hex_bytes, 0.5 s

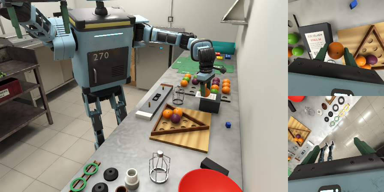R -273 90 545, 5 100 -7, -83 0 -56, 110. L 339 471 926, 14 99 -1, -69 9 -72, 50. Base. Camera 608, 0 47 88, 100 0 0

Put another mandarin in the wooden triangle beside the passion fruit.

800800800800800800000749DD189A7566EE5359CF800800800
